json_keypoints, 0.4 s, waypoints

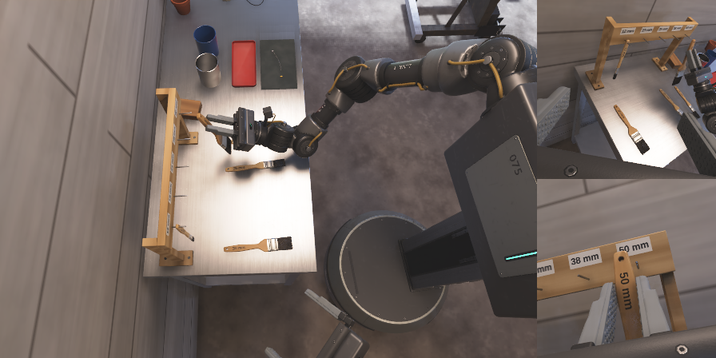R 664 -372 202, 89 -8 45, -8 -100 -1, 21. L 526 141 371, 60 -65 -47, -69 -72 12, 110. Camera 560 110 1052, -3 -34 -94, -99 12 -1
{"right": {"points": [557.9, -362.5, 147.8, 666.2, -351.3, 202.4, 662.7, -392.3, 202.1]}, "left": {"points": [454.2, 218.3, 427.6, 481.2, 93.9, 378.5, 570.5, 187.1, 363.3]}}

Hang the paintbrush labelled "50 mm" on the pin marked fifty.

{"right": {"points": [568.8, -378.2, 147.4, 676.1, -377.5, 202.0, 674.4, -397.4, 201.9]}, "left": {"points": [454.0, 218.3, 427.6, 481.1, 93.9, 378.6, 570.4, 187.2, 363.4]}}
